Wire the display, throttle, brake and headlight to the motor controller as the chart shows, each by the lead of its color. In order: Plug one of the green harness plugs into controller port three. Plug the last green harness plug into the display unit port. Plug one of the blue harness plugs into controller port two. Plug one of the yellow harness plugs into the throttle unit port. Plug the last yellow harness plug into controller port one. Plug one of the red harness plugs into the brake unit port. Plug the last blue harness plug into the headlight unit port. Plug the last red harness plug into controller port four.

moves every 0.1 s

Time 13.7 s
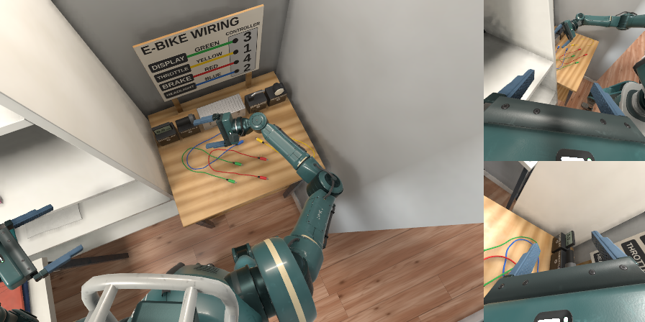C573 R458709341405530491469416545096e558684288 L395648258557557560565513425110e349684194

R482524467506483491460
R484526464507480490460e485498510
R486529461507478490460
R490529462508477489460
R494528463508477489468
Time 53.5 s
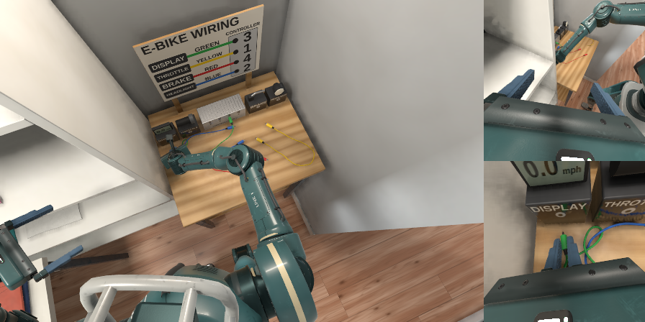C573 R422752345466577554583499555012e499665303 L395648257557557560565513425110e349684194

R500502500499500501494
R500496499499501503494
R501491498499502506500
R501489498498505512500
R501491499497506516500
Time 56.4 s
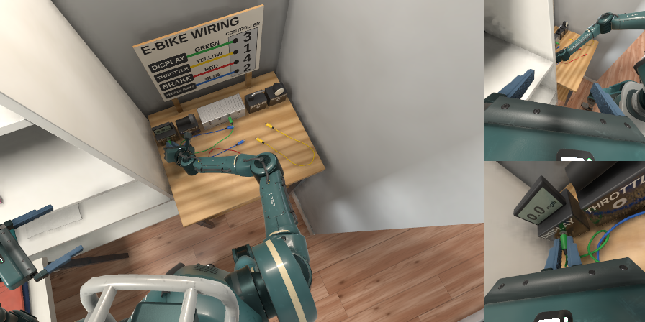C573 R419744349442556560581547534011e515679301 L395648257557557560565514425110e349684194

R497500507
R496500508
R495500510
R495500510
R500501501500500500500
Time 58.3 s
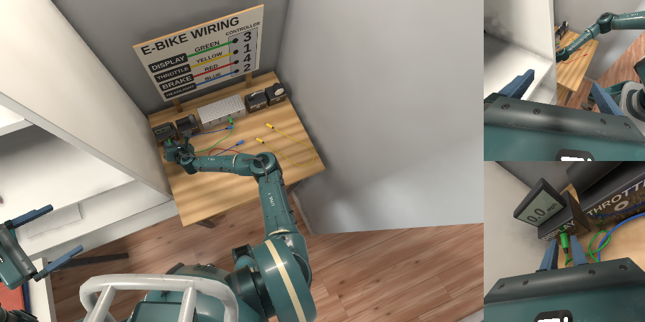C573 R419744350443556560581547534024e514678301 L395648258557557560565513425110e349684194

R504486494500501499500
R509473490501504498500
R522467486503509495500
R534469484504514492500
R544474486504517490500
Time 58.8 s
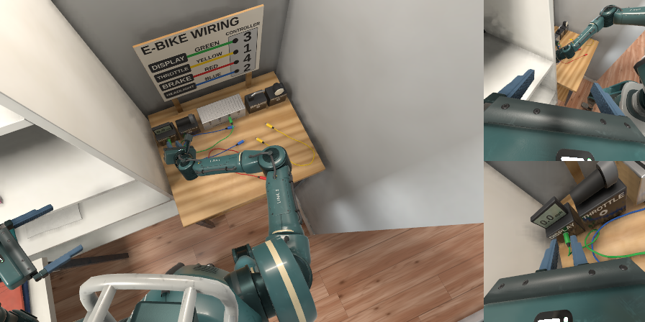C573 R427732344454557568588541525024e522672304 L395648258557557560565513425110e349684194

R549480489503518490500
R554486495503519489500
R555491503503519489500e514491502
R550499517502519489500
R544506530501519489500
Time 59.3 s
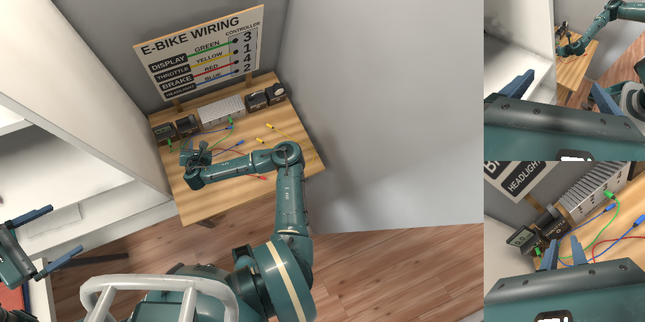C573 R454725344489558581597523497024e530667306 L395648258557557560565513425110e349684194

R535514539500518489500
R528519542500517489500
R524525539500517489500
R523528532499516490500
R520529521498513493500
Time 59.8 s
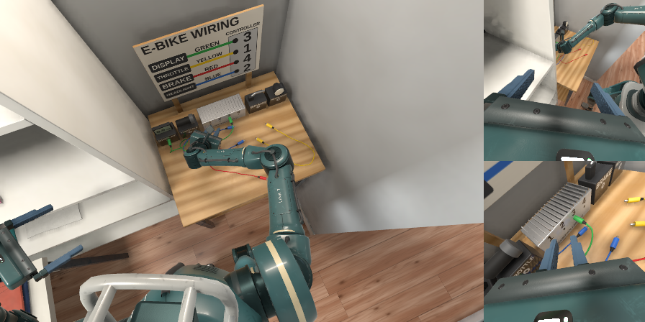C573 R468734362523557579595506469024e521672304 L395648258557557560565513425110e349684194

R516527512499509495500
R509517505
R503506501500501499500
hold
hold
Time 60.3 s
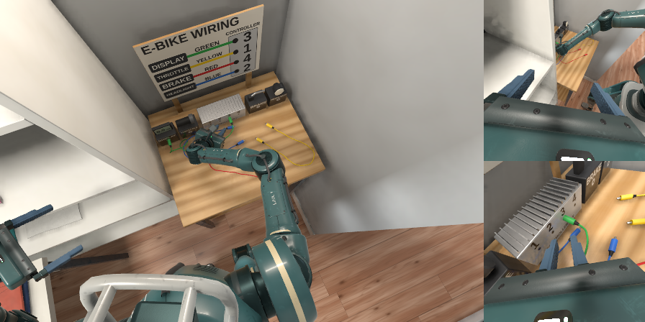C573 R474743367535556575591499458024e516676302 L395648258557557560565513425110e349684194

R498507505
R498514510
R499516509
R499514505
R500512502
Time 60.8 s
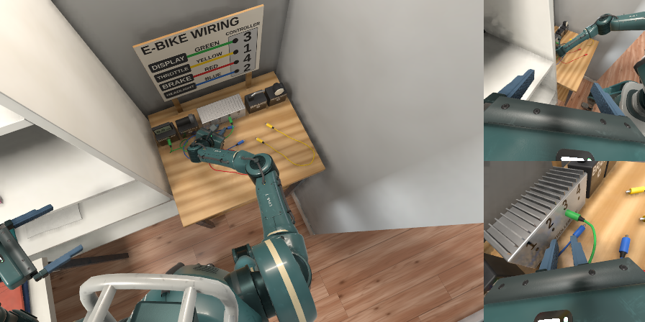C573 R473749370535556575591499458024e512679300 L395648258557557560565513425110e349684194

R499510501
R500507500
R500505500
R500502500
hold
hold
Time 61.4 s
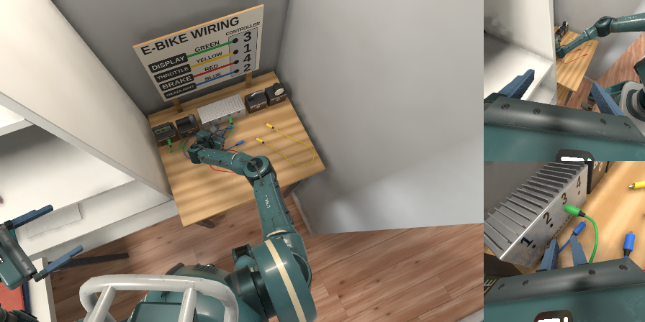C573 R473752370535556575591499458024e510681299 L395648258557557560565513425110e349684194

R500502500500500500476
hold
hold
R502502499499500500500
hold
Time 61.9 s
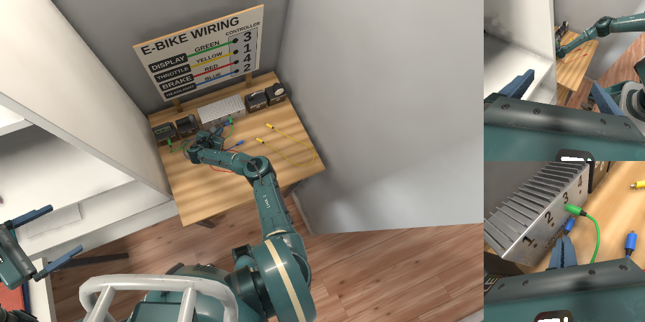C573 R473752371534556576591500459002e510681299 L395648258557557560565513425110e349684194

hold
R502502500
hold
hold
R496498494499501500500
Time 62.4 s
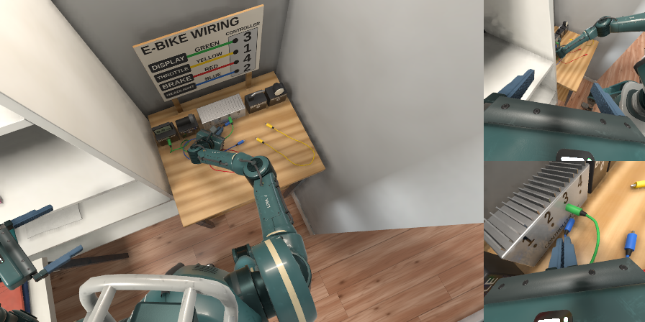C573 R473752371534556575591500459002e510681299 L395648257557557560565513425110e349684194

R490495487499502500500
R481494479499502500500
R477497474500502499500e483500496
R477500473500503499500
R479500475
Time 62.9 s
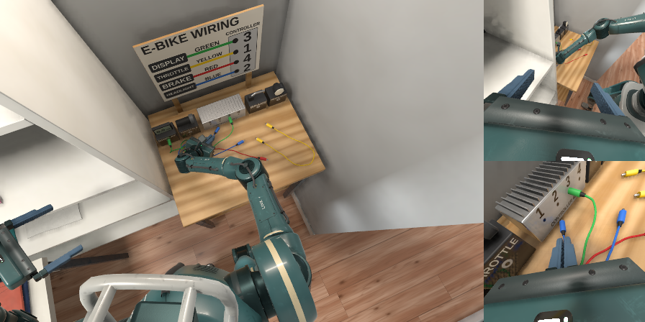C573 R463750359538557573589499455002e504681298 L395648258557557560565513425110e349684194

R484500479500502500500
R487500484
R493500492500501500500
hold
hold
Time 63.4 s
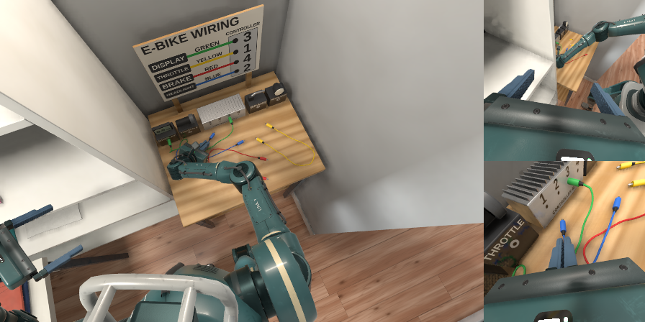C573 R458750353539557573589499454002e500683296 L395648258557557560565513425110e349684194

R500500500500500500530
hold
R500500500
hold
hold
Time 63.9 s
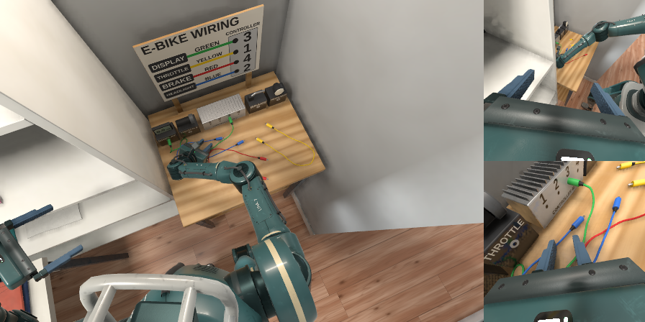C573 R458750353539557573589499454032e500683296 L395648258557557560565513425110e349684194

hold
R501499501
R502490504500502500500
R505481508500503501500
R508483514500503501500
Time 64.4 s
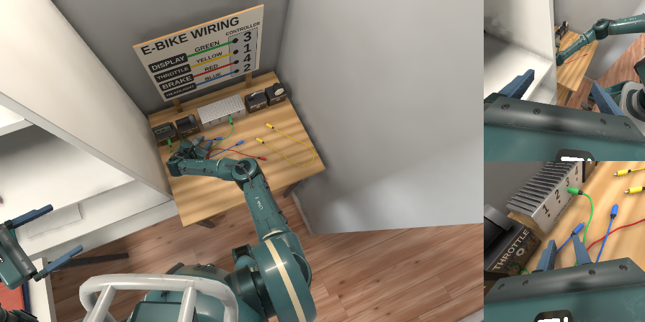C573 R460745356540557572587500451032e501681297 L395648258557557560565513425110e349684194

R510492517500503500500
R507497512
hold
R500499500
hold
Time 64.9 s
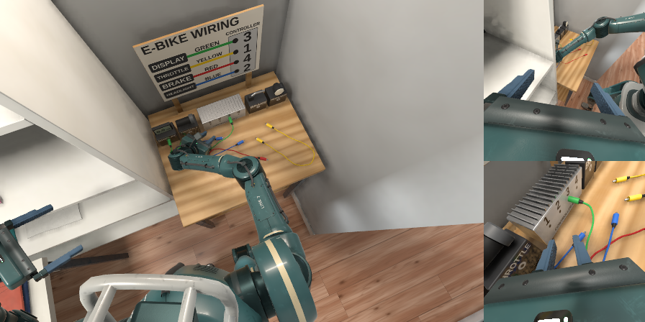C573 R462744359542557571586500449032e502679298 L395648258557557560565513425110e349684194

R501500500499501501494
R506503499497509502500
R511504498494518504500
R514505496493522506500
R514504496494521506500
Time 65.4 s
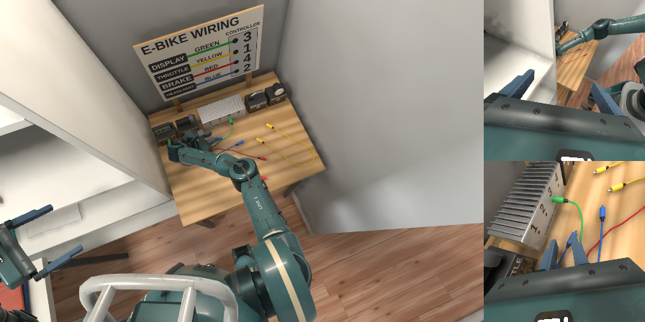C573 R466745359552564557574501432026e499680297 L395648258557557560565513425110e349684194

R509503497496513504500
R503502499498505502500
hold
R500500500
R500501500
R500506503500501499500
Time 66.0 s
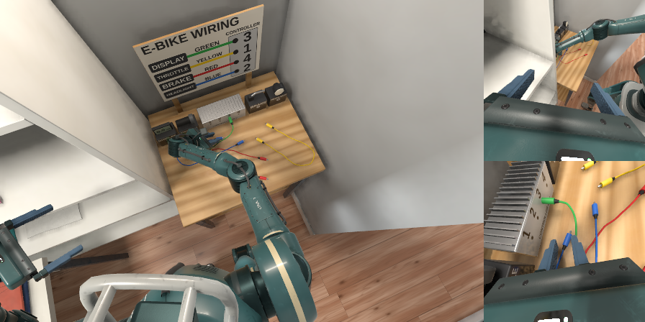C573 R468746358555568548565501424026e497680296 L395648258557557560565513425110e349684194

R500511505
R499513504
R500511502501501500500
R504507501
R508503501500500500500
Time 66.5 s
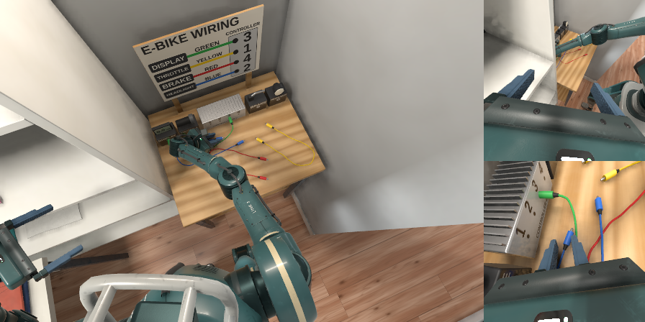C573 R469751360557567547564501423026e491682292 L395648258557557560565513425110e349684194

R508503501
R505504501
hold
R502504500500500500474
hold
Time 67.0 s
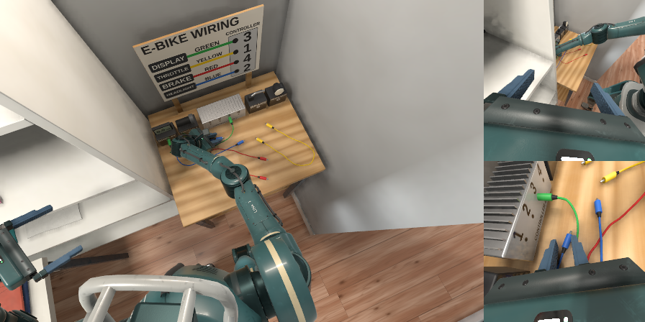C573 R470751360557567548564500423026e493682293 L395648257557556560565513425110e349684194

hold
hold
hold
hold
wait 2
R501500505500497502500
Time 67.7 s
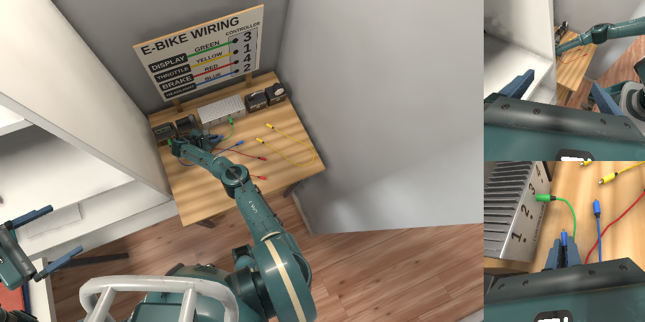C573 R471751360558567547564500423011e493682293 L395648257557556560565513425110e349684194

R502496508500494502500
R506497510500493502500
R509499507500494501500
R509502503
R507503500500502500500
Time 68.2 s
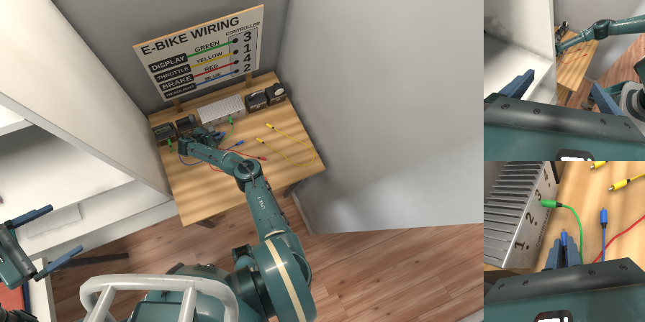C573 R473751363551568552570501429011e502682297 L395648258557557560565513425110e349684194

R506503496500507499500
R505501492500511499500
R505501489500512500500
R505501490499511500516
R504501493500507500500
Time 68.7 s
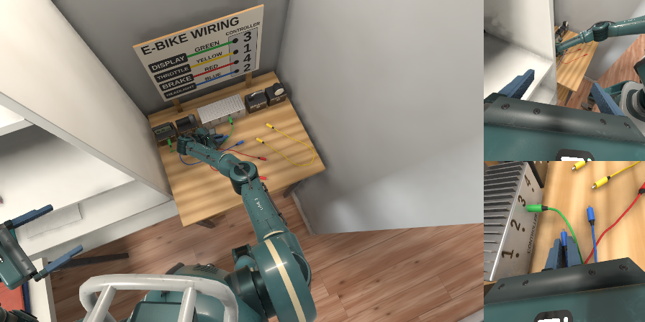C573 R476751360559568544559501419011e498682295 L395648258557557560565513425110e349684194

R501500497500503500500
hold
R500500500
hold
hold
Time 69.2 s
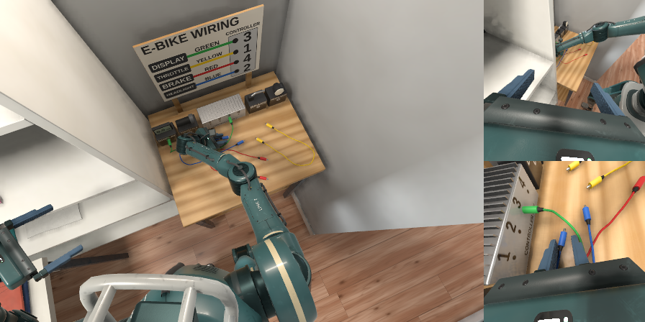C573 R477752359561568541555501417027e498683295 L395648258557557560565513425110e349684194

hold
hold
hold
R503500504
R506500508500500499500
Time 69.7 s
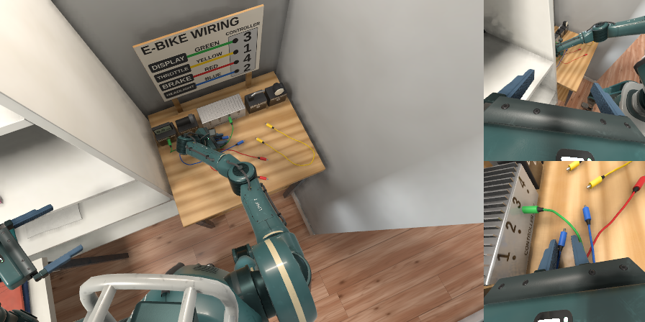C573 R477752359561568541555501417027e498683295 L395648258557557560565513425110e349684194

R505501506
R502503502
hold
hold
hold
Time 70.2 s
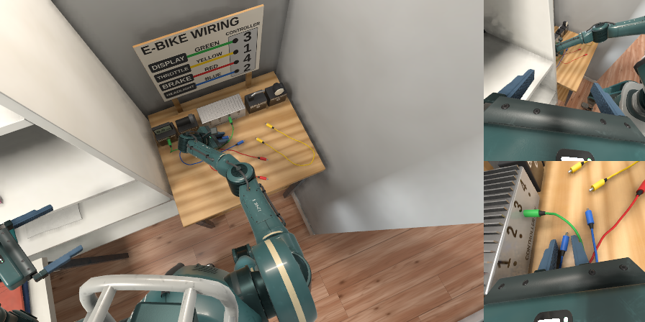C573 R478752361561567541555501417027e497683294 L395648257557557560565513425110e349684194

R500502500499500500473
hold
hold
hold
hold
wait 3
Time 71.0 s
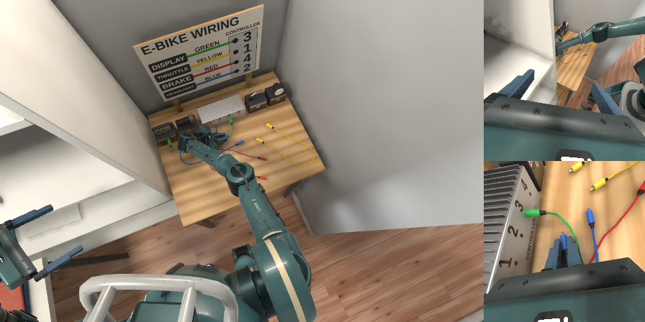C573 R478752361561567541555500417012e496683294 L395648258557557560565513425110e349684194

R501495499500494500500e520495510
R501489498500487500500
R502487499500480500500
R501490500500476500500
R501492500500474500500
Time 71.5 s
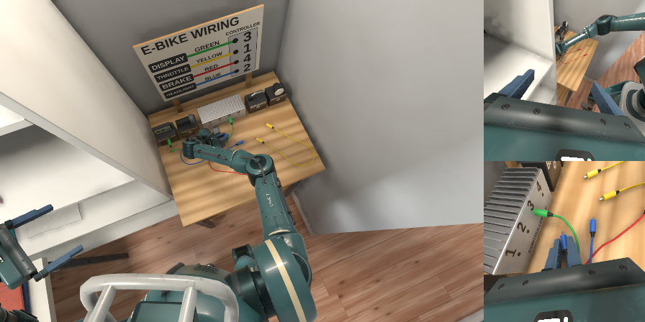C573 R478748360549567556575500434012e513679301 L395648258557557560565513425110e349684194

R500492500500473500500
R500492501500473500500
R500492502500474500500
R499494504499474500500
R498495506500474500500e529484502
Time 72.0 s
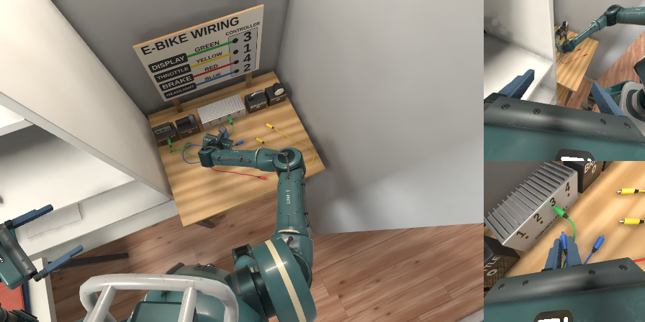C573 R478744360521568571596499472012e533673303 L395648258557556560565513425110e349684194

R498497507500474500500
R498498508500473500500
R497499508500473500500
R497500508500474501500
R496501509500479501500
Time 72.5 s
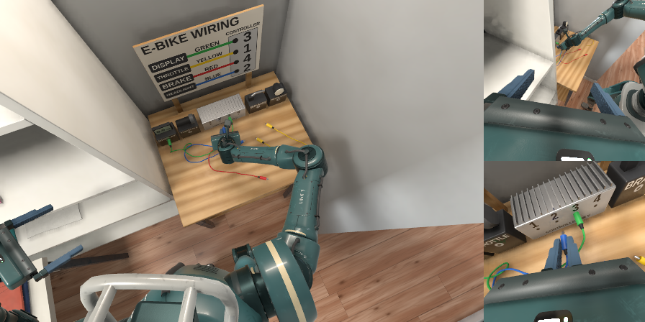C573 R477743364483568571597499524012e546667302 L395648258557557560565513425110e349684194

R496502510500485500500
R497501507500492500500
hold
hold
R500500500
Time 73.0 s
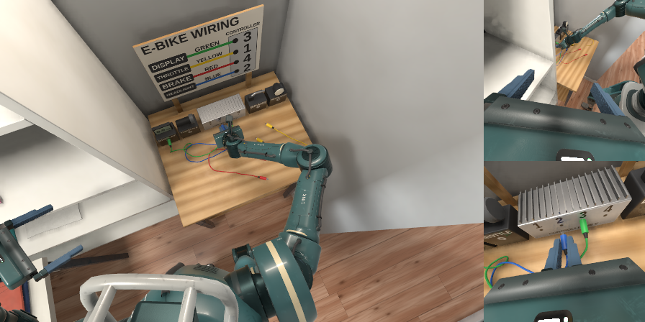C573 R476744367473568568593499538012e547665302 L395648258557557560565513425110e349684194

hold
R499501502
R498501504
R497500505499500500500
R497500506
R498500506
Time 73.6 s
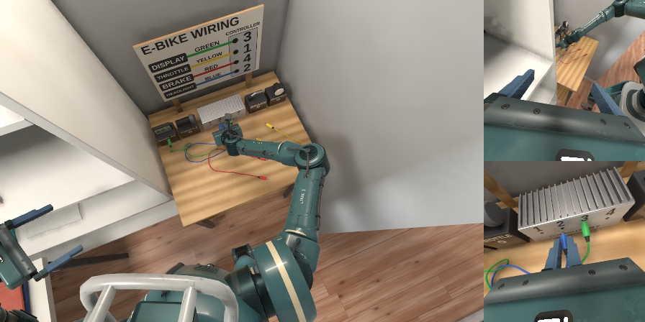C573 R475744369473568568593500538012e545665303 L395648258557557560565513425110e349684194

R498500505
R497500505
R498500505
R498500505
R497500506
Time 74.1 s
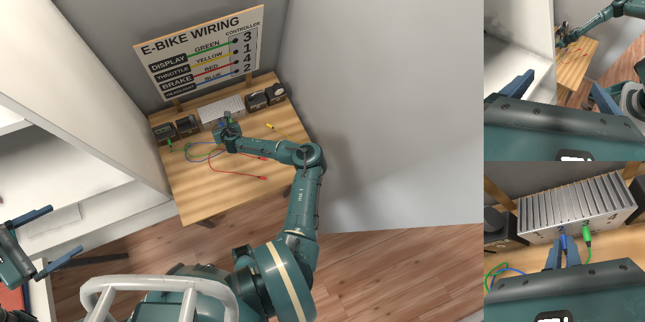C573 R474744371473569568593499538012e543665303 L395648257557557560565513425110e349684194

R497500508
R497500509
R496500510
R496500510
R500501501500500500500
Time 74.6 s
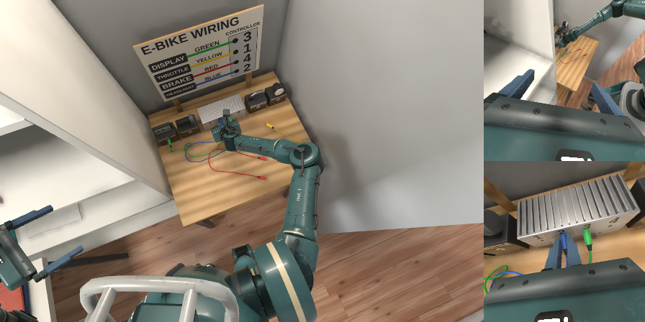C573 R474744373473569567593499538012e542665304 L395648257557556560565514425110e349684194

hold
hold
hold
hold
hold
R500500500501500500500
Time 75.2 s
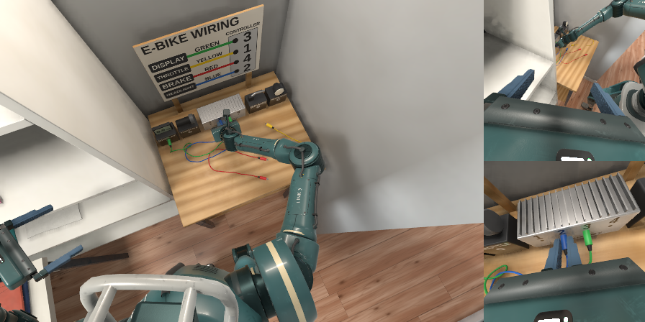C573 R474744373473569567593499538012e542665304 L395648258557557560565513425110e349684194

R500500499
hold
hold
R500500499500500500520
hold
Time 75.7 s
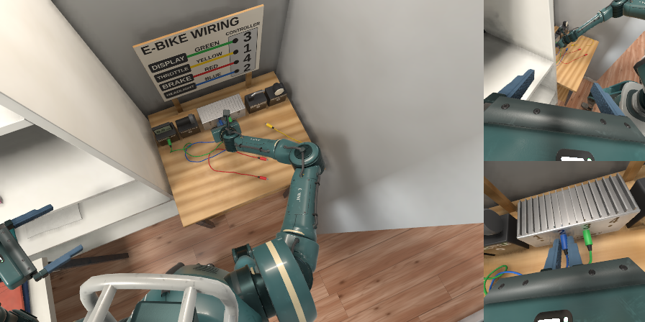C573 R473744373473568568593499538018e542665304 L395648258557557560565513425110e349684194

hold
hold
R501498499
R505486493500498500500
R512474487501496501500
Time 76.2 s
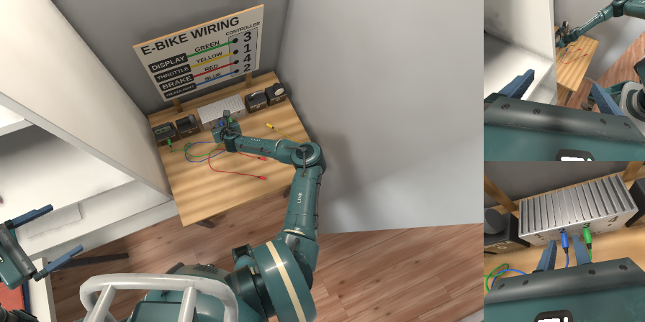C573 R474742371472568567592499539032e544664303 L395648258557557560565513425110e349684194

R526472483502491502500
R537479481503486502500
R545488482504484502500
R547495484504483503500
R549501484503483503500
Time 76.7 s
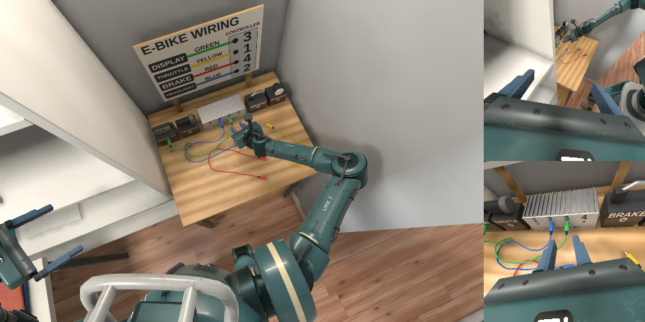C573 R493732362455564563581500559032e569656292 L395648258557556560565513425110e349684194

R548504485503483503500
R546510486503483503500
R543516487503484503500
R534521489502487503500
R523522493502490503500
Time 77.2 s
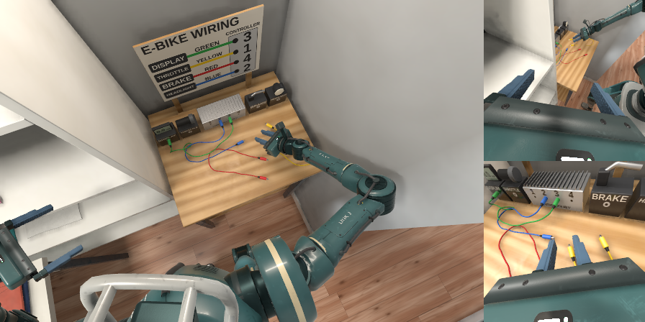C573 R516739354436558550561500579032e583659278 L395648258557557560565513425110e349684194

R510514497
R503506499
hold
hold
R494506504500498500500
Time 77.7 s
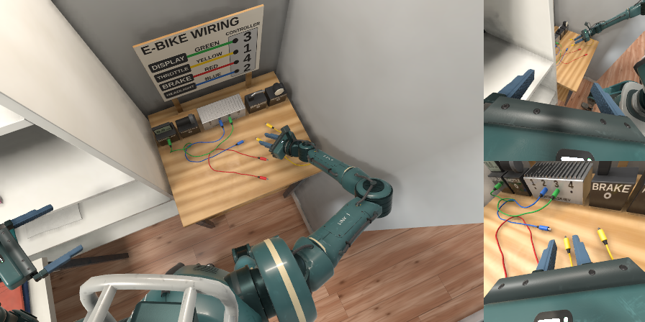C573 R519743353432556547557500582032e582662277 L395648258557557560565513425110e349684194

R489513508500497500500
R490517508500497500500
R495517504500497499500
R499514501
R499511500
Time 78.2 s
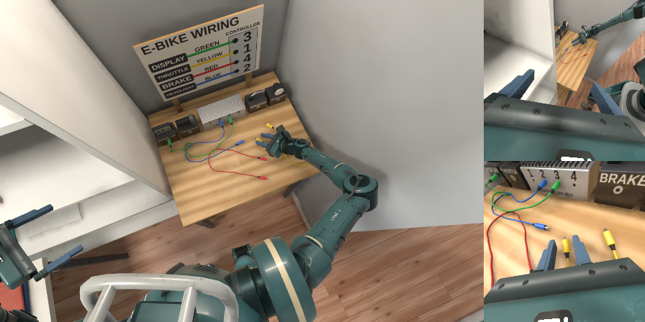C573 R515750356430557544553499585032e577668282 L395648258557557560565513425110e349684194

R500509500
R500506500
R500503500
hold
hold
R500502500499500500468
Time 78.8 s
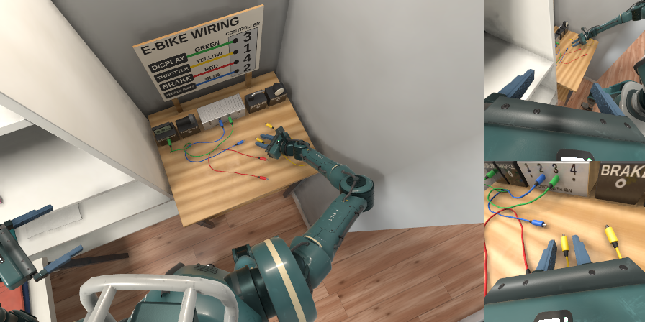C573 R515752356430557544553499585032e576670282 L395648258557557560565513425110e349684194

hold
hold
hold
hold
hold
hold
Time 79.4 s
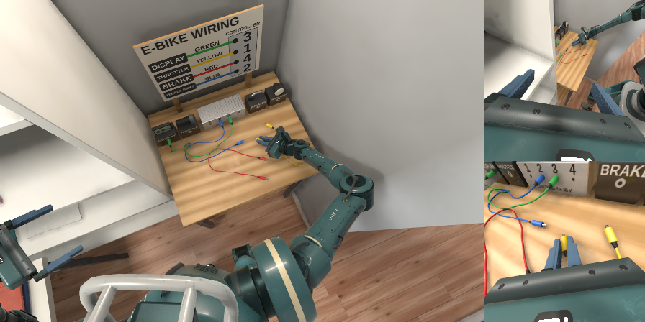C573 R515752356430557544553500585011e576670282 L395648258557557560565513425110e349684194

hold
R499487500500502500500
R495473500500504500500
R483465499500507500500
R469470496500509500500
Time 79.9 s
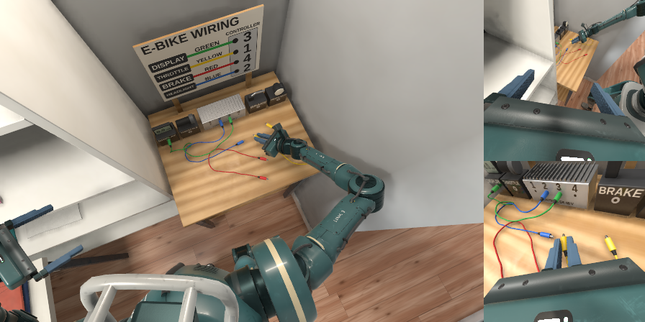C573 R510742356434557549559500581011e579664281 L395648258557557560565513425110e349684194

R458480494500511500500
R452489493500512500500
R449496492500512500500e485524506
R450499492500511500500
R450501492500511500500
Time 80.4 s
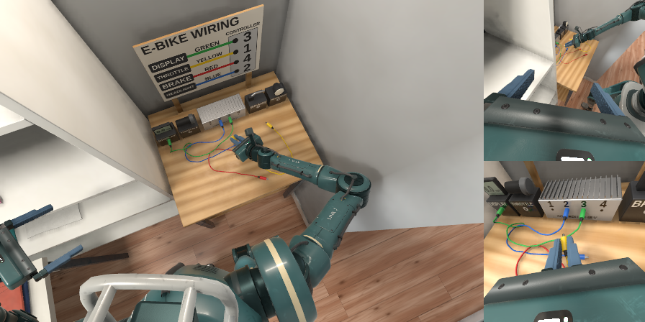C573 R485738352445557561574500567011e573671284 L395648258557557560565513425110e349684194

R450499493501512500500
R450500493500512500500
R450500493500512500500
R450501495500512500500
R451503496500511500500
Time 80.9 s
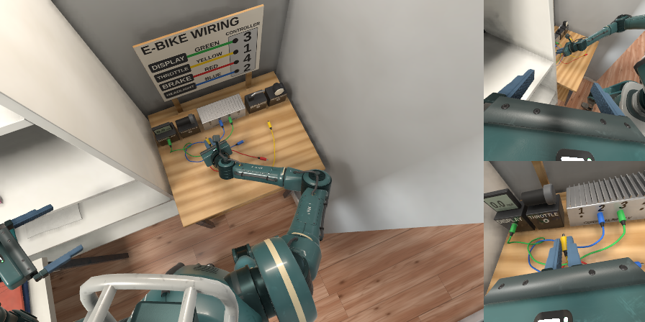C573 R458738349460557572587500549011e553686290 L395648258557557560565513425110e349684194

R456506501500510500500
R463509506500509500500
R475512511500507500500
R486512513
R495508509
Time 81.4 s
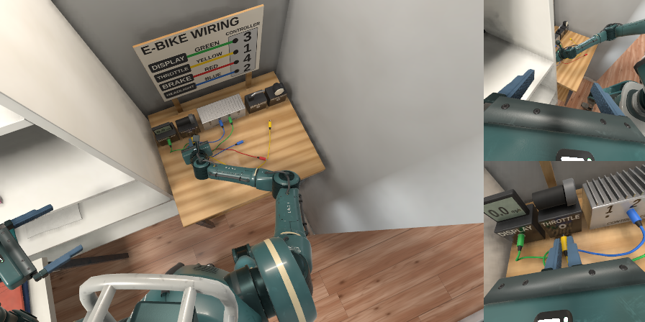C573 R444743354468556576592500539012e531694291 L395648258557557560565513425110e349684194

hold
hold
R500500500
hold
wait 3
R499500501500501500500
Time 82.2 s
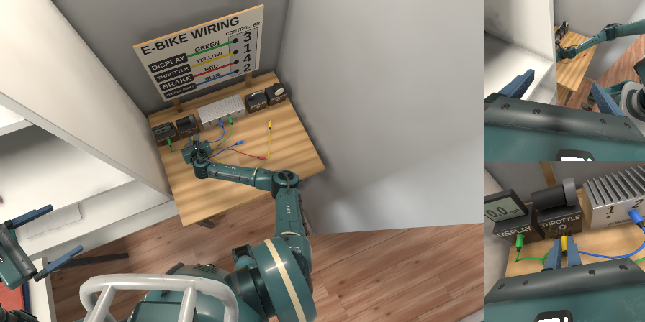C573 R443744354468556576592500539012e531694292 L395648258557557560565513425110e349684194

R498500503
R498500505
R498500506500500499500
R498500506
R497501505
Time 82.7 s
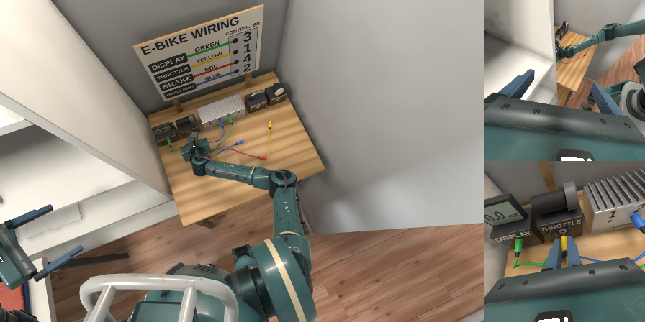C573 R442744357469557576592499538012e528693292 L395648258557557560565513425110e349684194

R497501505
R498500505
R498499505
R498500505
R497500506
